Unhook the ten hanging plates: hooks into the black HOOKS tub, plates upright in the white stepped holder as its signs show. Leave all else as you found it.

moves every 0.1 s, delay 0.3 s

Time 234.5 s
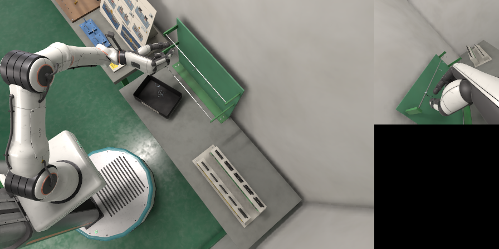C573 R481725406579514560561500420003t521548676i522584678m509562606r486558594l470556584e393643329

Rt500503500i500499500
R500499498500500501500t500505500i500497500
hold
Rt500504500i500497500
Rt500504500i500497500
Rt500504500i500497500
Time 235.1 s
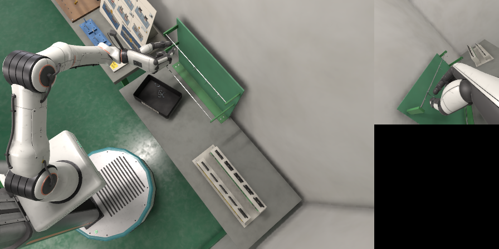C573 R482725407579514560561500421000t521551677i523583678m509562606r486558594l470556584e394644329

Rt500504500i500496500
Rt500504500i500496500
Ri501496500
Rt500502499i500498499m500500499r499500499
Rm500500497r499500497l501500498
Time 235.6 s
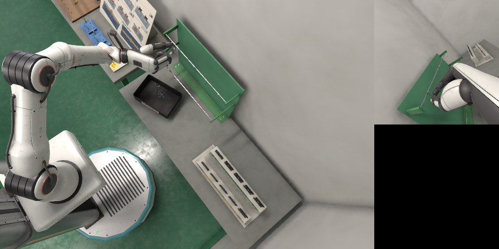C573 R482725407579514560561500421000t521557677i523578678m509562606r486558594l470556584e394644329

Rm500500496r500500496l501500497
Rm500500496
hold
hold
R501496500
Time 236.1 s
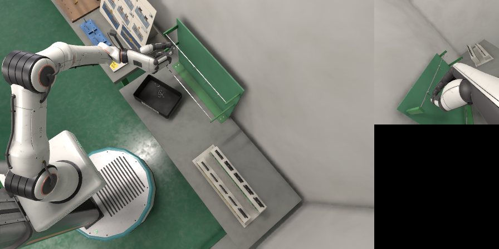C573 R482725407579514560561500421000t521557677i523577678m509562603r486557591l470556582e393644329

R502494501m500500499r500501498l500500499
R504495502
R505498502
R505502502
R503505501499500500500
